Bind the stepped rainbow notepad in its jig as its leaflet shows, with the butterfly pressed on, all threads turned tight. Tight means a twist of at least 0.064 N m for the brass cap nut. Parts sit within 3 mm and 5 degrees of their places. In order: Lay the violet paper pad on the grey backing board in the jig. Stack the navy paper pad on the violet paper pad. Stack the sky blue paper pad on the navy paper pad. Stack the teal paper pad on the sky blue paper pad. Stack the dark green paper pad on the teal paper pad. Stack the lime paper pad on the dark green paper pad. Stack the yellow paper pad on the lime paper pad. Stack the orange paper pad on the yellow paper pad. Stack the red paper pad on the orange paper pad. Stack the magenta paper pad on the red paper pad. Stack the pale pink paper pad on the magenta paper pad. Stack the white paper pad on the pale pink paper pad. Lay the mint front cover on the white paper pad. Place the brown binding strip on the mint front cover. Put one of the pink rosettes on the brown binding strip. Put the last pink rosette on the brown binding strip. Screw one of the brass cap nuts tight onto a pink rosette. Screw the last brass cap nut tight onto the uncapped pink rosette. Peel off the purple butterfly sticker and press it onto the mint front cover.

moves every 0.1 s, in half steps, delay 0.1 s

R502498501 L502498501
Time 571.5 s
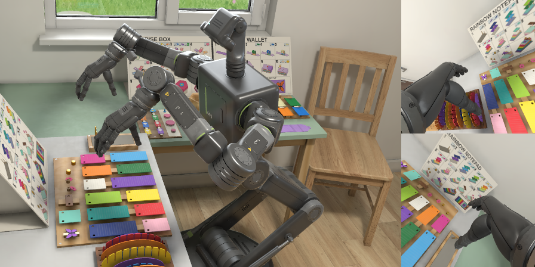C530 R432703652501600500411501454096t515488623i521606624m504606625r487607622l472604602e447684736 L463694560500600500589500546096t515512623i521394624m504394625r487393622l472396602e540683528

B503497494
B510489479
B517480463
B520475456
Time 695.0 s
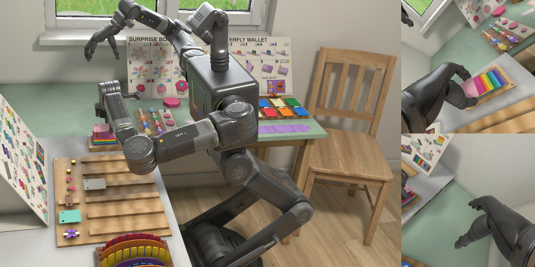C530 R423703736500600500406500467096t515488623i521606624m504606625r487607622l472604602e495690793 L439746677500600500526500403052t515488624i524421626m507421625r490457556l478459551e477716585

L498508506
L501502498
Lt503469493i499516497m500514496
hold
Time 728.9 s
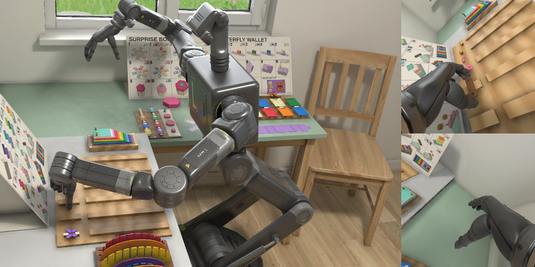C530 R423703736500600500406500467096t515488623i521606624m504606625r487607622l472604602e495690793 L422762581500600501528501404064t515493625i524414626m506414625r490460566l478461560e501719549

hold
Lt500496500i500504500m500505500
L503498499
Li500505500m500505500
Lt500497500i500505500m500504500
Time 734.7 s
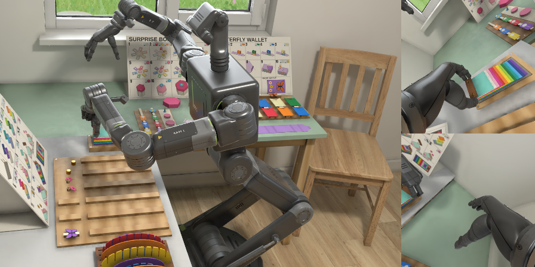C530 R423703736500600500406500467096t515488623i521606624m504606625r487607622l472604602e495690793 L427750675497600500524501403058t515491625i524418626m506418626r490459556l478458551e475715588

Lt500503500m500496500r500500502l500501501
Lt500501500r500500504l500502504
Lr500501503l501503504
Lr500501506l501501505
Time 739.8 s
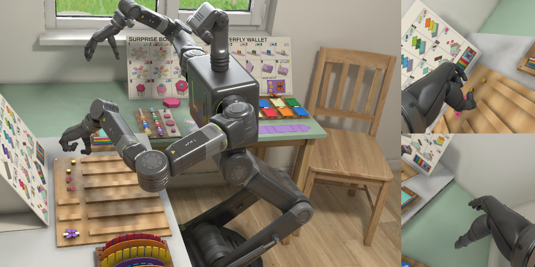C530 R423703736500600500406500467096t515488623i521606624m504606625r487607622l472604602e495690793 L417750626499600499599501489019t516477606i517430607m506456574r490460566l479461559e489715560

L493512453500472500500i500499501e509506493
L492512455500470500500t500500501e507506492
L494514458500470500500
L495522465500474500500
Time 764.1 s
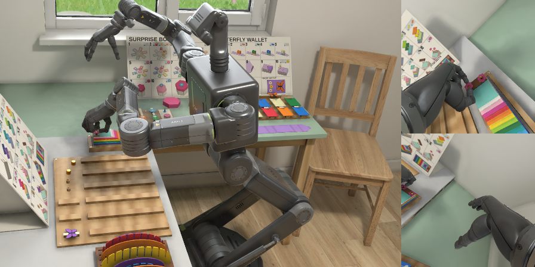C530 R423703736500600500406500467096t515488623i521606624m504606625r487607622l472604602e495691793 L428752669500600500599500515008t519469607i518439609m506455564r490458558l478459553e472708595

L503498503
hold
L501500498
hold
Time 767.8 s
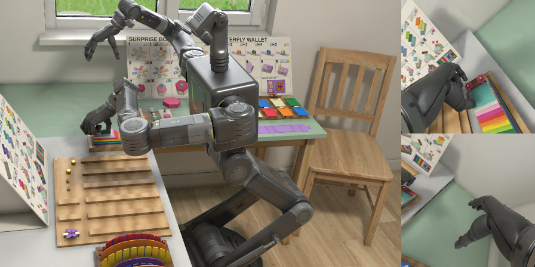C530 R423703736500600500406500467096t515488623i521606624m504606625r487607622l472604602e495690793 L428754669500600500595500532017t517476606i517431608m506457574r490459566l479461559e472709600

hold
hold
Lt501495500i501505500
hold
hold
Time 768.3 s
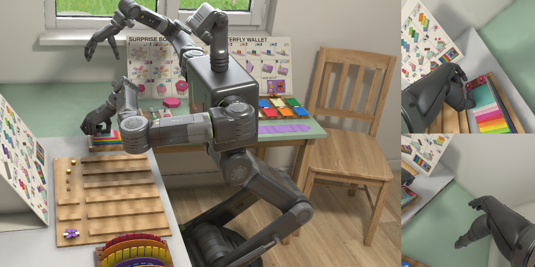C530 R423703736500600500406500467096t515488623i521606624m504606625r487607622l472604602e495690793 L428754669500600500594500535012t518473606i518434608m506457574r490459566l479461559e472709600

Li500505500
Lt500499500i500505500
Lt499498500i500505500
Lt500497500i500500499
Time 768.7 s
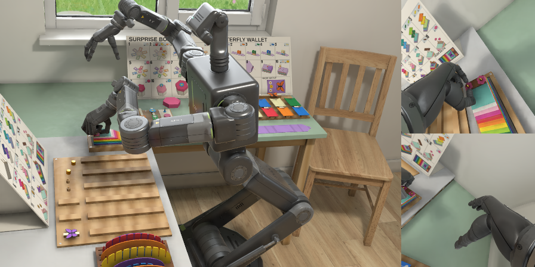C530 R423703736500600500406500467096t515488623i521606624m504606625r487607622l472604602e495690793 L428754669500600500594500535008t518471606i518438608m506457574r490459566l479461559e472709600

Lt500500499i500501499
Lt501498499i501504498m500500498r500500498l500499498
Lt500499499m500500497r500500497l501500497
L503498499500504500500m500500497l501500497
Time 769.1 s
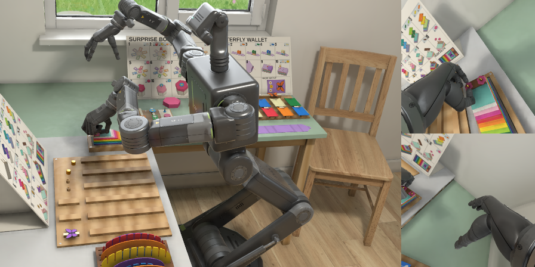C530 R423703736500600500406500467096t515488623i521606624m504606625r487607622l472604602e495690793 L428754669500600500594500535008t518470606i518438608m506457573r490459565l478461558e472709600

L503498499500514500500t500498499m500500497r500500497l501499498
L501498498500518500500m500500497r500500497l500499498
Lm500500497
hold
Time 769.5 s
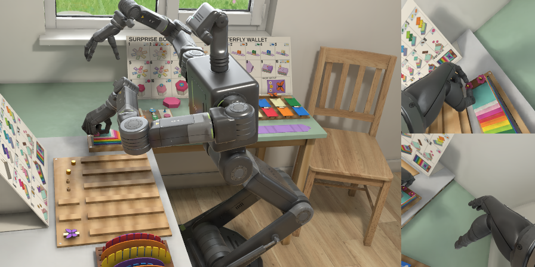C530 R423703736500600500406500467096t515488623i521606624m504606625r487607622l472604602e495690793 L428754669500600500596500526008t518470606i518438608m506456569r490459561l479460555e472709598

Lm500499498r500499498l500499498
hold
L503498499502502501500
L503498499502512501500
L503500499500522500500i500503499
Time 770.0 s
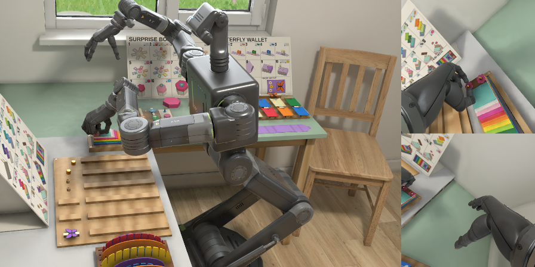C530 R423703736500600500406500467096t515488623i521606624m504606625r487607622l472604602e495690793 L428754669500600500597500525008t518470607i518438608m506455567r490459559l478459553e472709597

L503498499500516500500t500499500i500501500
Lt500501500i500499500
Lt500502500
Lt500503500i500497500
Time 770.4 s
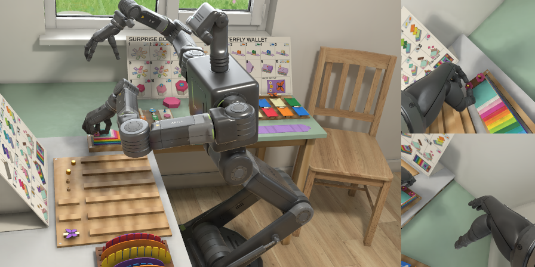C530 R423703736500600500406500467096t515488623i521606624m504606625r487607622l472604602e495690793 L428754669500600500599500516009t518470607i518437608m506455567r490459559l478459553e472709595

L501498498t499505500i499494500m500501502r500500502l500500502
Li499494500m500501505
Lt499503500i499496499m500500505
Lm500500505r500500502l500500502
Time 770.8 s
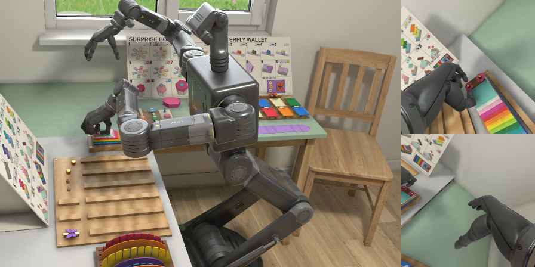C530 R423703736500600500406500467096t515488623i521606624m504606625r487607622l472604602e495690793 L428754669500600500599500516016t518475606i517431608m506457570r490459561l478459555e472709595

hold
Lr500500502l501502503
L503498499r500500502l501502503
hold
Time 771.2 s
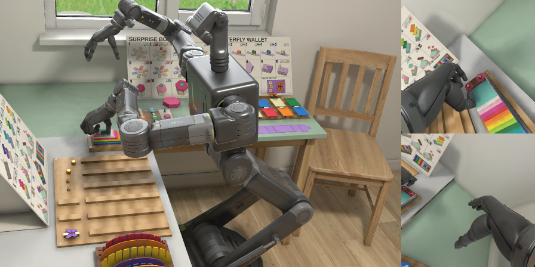C530 R423703736500600500406500467096t515488623i521606624m504606625r487607622l472604602e495690793 L428754669500600500599500516017t517476607i517431607m506456574r490459563l479461558e472709595

Lr500500502l500500502
Ll500500501
hold
L503488499r500501501
L503470499
L498452489500506500500e498468489
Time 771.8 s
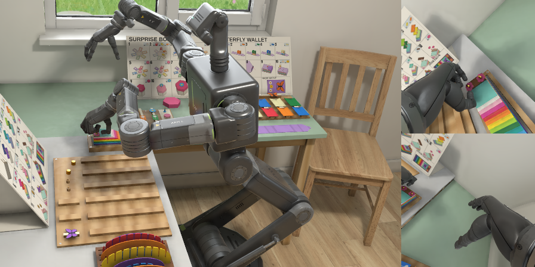C530 R423703736500600500406500467096t515488623i521606624m504606625r487607622l472604602e495690793 L428751669500600500599500516017t517476607i517431607m506456574r490460566l479461560e472708595

L489440471500514500500e499444466
L480448448500522500500e506442441
L474468436500530500500e515466427
L474484436500530500500e520488431
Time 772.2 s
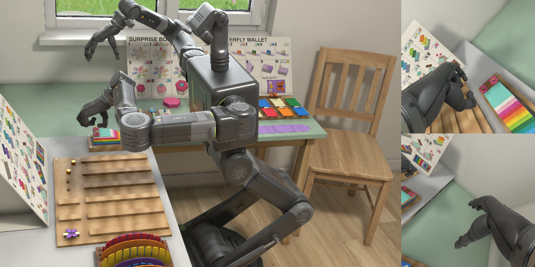C530 R423703736500600500406500467096t515488623i521606624m504606625r487607622l472604602e495690793 L424742660500600500600500501017t517476607i517431607m506456574r490460566l479461560e473698584

L479492450502522501500e517498451
L489494471502512501500
L498496489
hold
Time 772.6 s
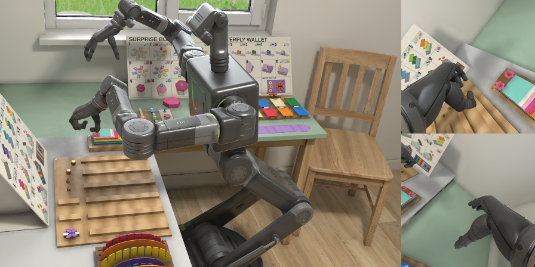C530 R423703736500600500406500467096t515488623i521606624m504606625r487607622l472604602e495691793 L421742653500600500600500490017t517476607i517431607m506456574r490460566l479461560e476698576

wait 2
Li500500501
Lt500502504i500496506m500500505
Lt500511513i501485515m499495523
Lt500524517i502473516m498472544
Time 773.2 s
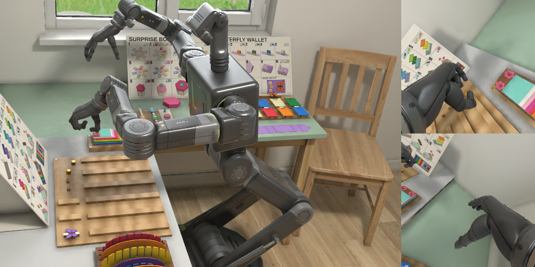C530 R423703736500600500406500467096t515488623i521606624m504606625r487607622l472604602e495690793 L421742653500600500600500490023t517479612i517425615m507457581r490460566l479461560e476698576

Lt499530512i503473510m497448544
Lt500526504i506481502m499451528
Lt498514499m503462507
Lt498506499i504496499m503482500
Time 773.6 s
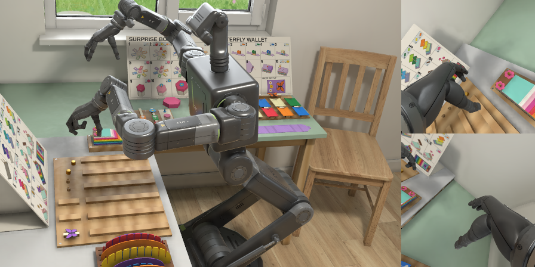C530 R423703736500600500406500467096t515488623i521606624m504606625r487607622l472604602e495690793 L421742653500600500600500490096t517511624i522396625m504403626r490460566l479461560e476698576

hold
hold
L501498496500502500500t500490501i500508501m500507500
L499498496500504500500t500488501i500514501m500512500
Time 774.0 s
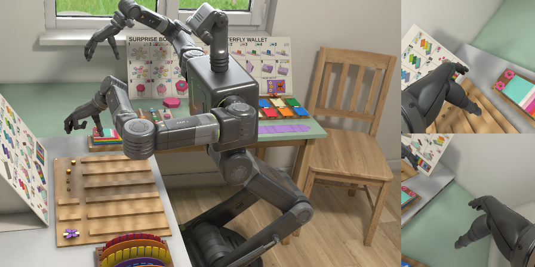C530 R423703736500600500406500467096t515488623i521606624m504606625r487607622l472604602e495690793 L421742653500600500599500490093t515507624i524399625m506398625r490460566l479461560e476698576

L498500493500506500500t500488501i500515501m500512500
L499500491499508502500t500488500i500512500m500512500
L498500489499510502500t500487500i500512500m500512500
L498500487500512500500t500487500i500512500m500512500
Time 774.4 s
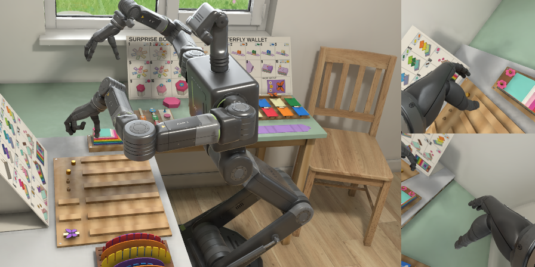C530 R423703736500600500406500467096t515488623i521606624m504606625r487607622l472604602e495690793 L420742651500600500599500483061t515491624i524417625m506414625r490460566l479461560e477698574

L497502484500514500500t500488500i500512500m500512500
L495504483500516500500t500489500i500512500m500512500
L494504481500518500500t500491500i500505500m500512500
L494504481502518501500t500491500i500506500m500505500
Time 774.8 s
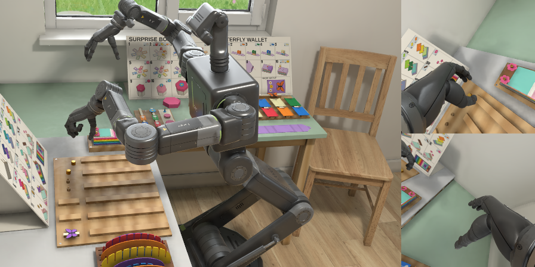C530 R423703736500600500406500467096t515488623i521606624m504606625r487607622l472604602e495690793 L419743648500600500596500473037t515480624i524429626m506427625r490460566l479461560e479699570

L494506481502516501500t500498500m500505500
L495508479500516500500t500497500
L496508482500516500500i500502499
L494508481500516500500t500495499i500503499m500503499r500500497l500500498
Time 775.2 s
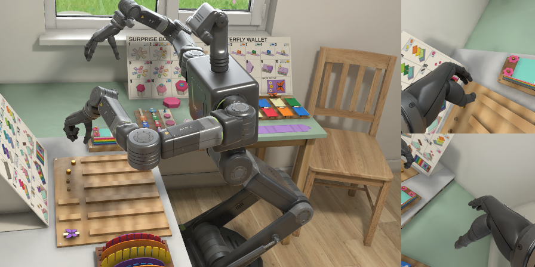C530 R423703736500600500406500467096t515488623i521606624m504606625r487607622l472604602e495690793 L417745644500600500592500462029t515476624i524432625m506432625r490460566l479461560e481701567

L494508481500518500500t500499500i500501500m500501500r499500500l501500500
L494510481500518500500i500499501m500499500r500500501l500500501
L496510482500516500500m500499501r500500502l500500501
L494508481500516500500i500499500m500499500
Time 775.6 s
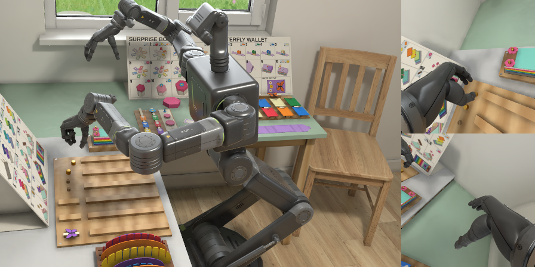C530 R423703736500600500406500467096t515488623i521606624m504606625r487607622l472604602e495691793 L415748640500600500586500449027t515474624i524432626m506432625r490460566l479461560e483703564

L494508481501516503500e508500490
L494510481501516503500
L497514484500514500500
L500520489500512500500
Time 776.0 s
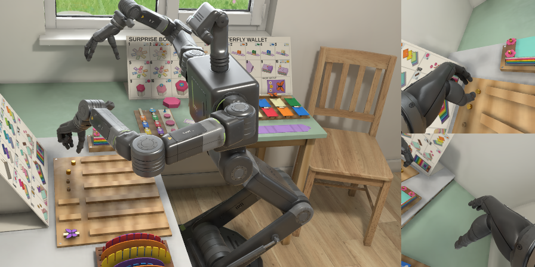C530 R423703736500600500406500467096t515488623i521606624m504606625r487607622l472604602e495690793 L414751637500600500580500440028t515474624i524432625m506432625r490460566l478461560e484703562

L498522493500510500500
L501520496500506500500
L503514499500504500500
L503510499
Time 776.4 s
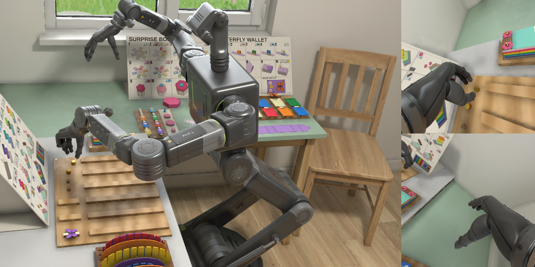C530 R423703736500600500406500467096t515488623i521606624m504606625r487607622l472604602e495690793 L414755636500600500577500436028t515474624i524432625m506432625r490460566l478461560e485706562

hold
hold
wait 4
L502498501
hold
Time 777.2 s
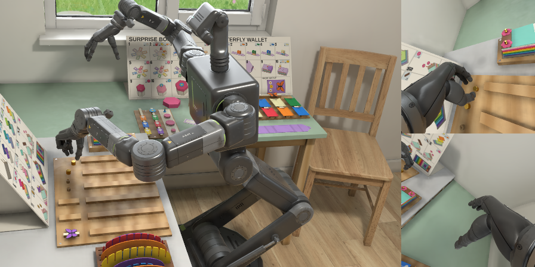C530 R423703736500600500406500467096t515488623i521606624m504606625r487607622l472604602e495690793 L414755636500600500577500436028t515474624i524432625m506432625r490460566l478461560e485707562

hold
hold
L503512499
L503526499
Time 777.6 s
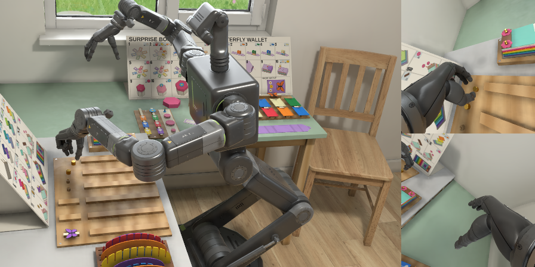C530 R423703736500600500406500467096t515488623i521606624m504606625r487607622l472604602e495690793 L414756636500600500577500436028t515474624i524432625m506432625r490460566l478461560e485707562

L502534501
L502530501
L503520499
hold
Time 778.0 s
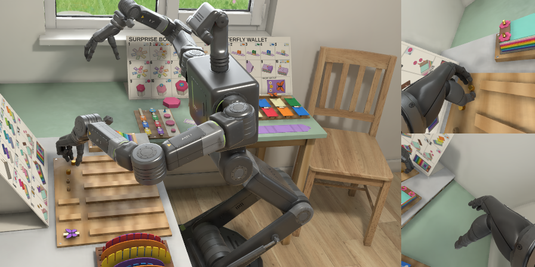C530 R423703736500600500406500467096t515488623i521606624m504606625r487607622l472604602e495690793 L414763637500600500577500436028t515474624i524432625m506432625r490460566l478461560e485711563

hold
Lt500497500i500503500m500502500
Lt500495500i500505500m500505500
Lt500495500
Lt500495500i500505500m500505500
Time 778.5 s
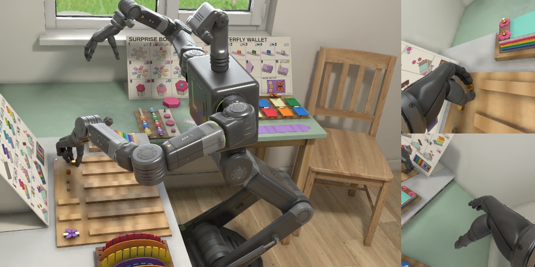C530 R423703736500600500406500467096t515488623i521606624m504606625r487607622l472604602e495690793 L414763636500600500577500436020t515470624i524436625m506436625r490460566l478461560e485711563

Lt500496500i500505500m500505500
Lt500496500i500505500m500505500
Lt500495500i500505500m500505500
Lt500495500i500505500m500505500
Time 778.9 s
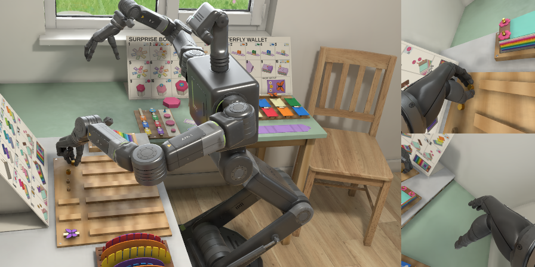C530 R423703736500600500406500467096t515488623i521606624m504606625r487607622l472604602e495690793 L414763636500600500577500436011t515467625i524441626m506441625r490460566l478461560e485711563

Lt500498499i499501499m500501499
Lt500493497i499503498m500502498r500500499l500500499
Lt501489496i499504498m500504497r500500497l501500497
Lt501488496i499505498
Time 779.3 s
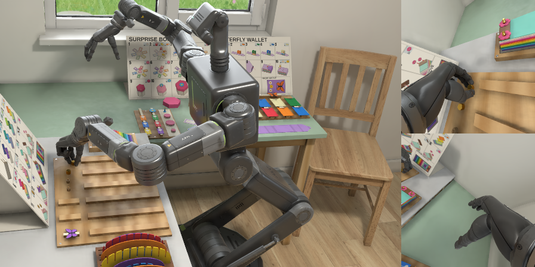C530 R423703736500600500406500467096t515488623i521606624m504606625r487607622l472604602e495690793 L414763636500600500577500436009t515466624i524442625m507441625r490460565l479461559e485711563

Lm499505498r500500497l501499497
Lr500500497l501499497
hold
Lm500505498r500500497l500500498
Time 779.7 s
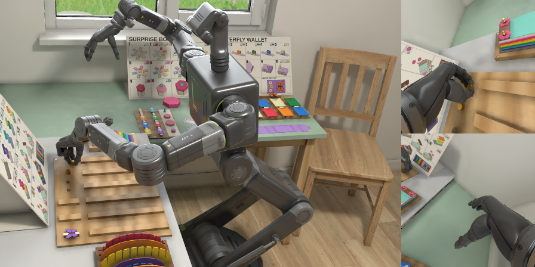C530 R423703736500600500406500467096t515488623i521606624m504606625r487607622l472604602e495690793 L414763636500600500577500436008t515465624i524442625m506442625r490460561l479460555e485711563

Lr500500497l500500498
hold
L503488499i499506498r500499498l500499498
L503470499
